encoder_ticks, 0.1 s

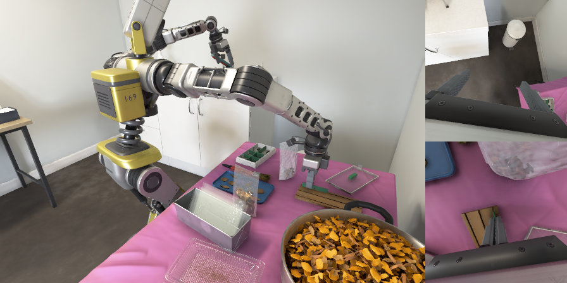R joints 48 100 -83 85 101 -57 -119, 254 -613 25, 0 0 -100, 98 19 0, 2. L joints 111 16 -89 67 90 -85 41, 587 53 348, 40 -8 -91, -21 -98 0, 110. Torso joints 352. Base. Camera -465 -864 520, 65 64 -42, 69 -72 -4
2599,3184,1103,3012,3201,1403,692,2,3307,2227,1030,2815,3077,1079,2510,110,352,0,0,2048

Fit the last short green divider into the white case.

2603,3195,1113,3021,3199,1389,694,0,3307,2227,1030,2816,3077,1079,2510,110,352,0,0,2048
